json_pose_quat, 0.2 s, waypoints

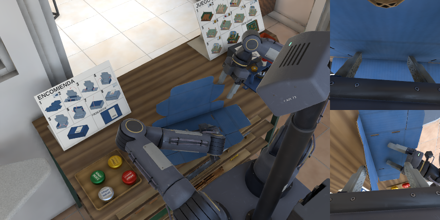R 416 -241 184, 4 43 -90, -96 26 8, 75. L 418 -113 18, 74 -29 -61, 37 93 0, 90. Base. Camera -222 480 1150, 54 -36 -76, -59 -81 -3
{"right": {"position": [0.416, -0.241, 0.184], "rotation": [0.148, -0.586, 0.780, 0.164], "gripper": 0.075}, "left": {"position": [0.418, -0.113, 0.018], "rotation": [0.435, 0.168, 0.881, -0.084], "gripper": 0.090}, "base": [0.000, 0.000, 0.000]}

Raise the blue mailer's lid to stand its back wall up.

{"right": {"position": [0.370, -0.232, 0.169], "rotation": [0.161, -0.621, 0.752, 0.148]}, "left": {"position": [0.417, -0.112, 0.014], "rotation": [0.429, 0.168, 0.883, -0.084]}}
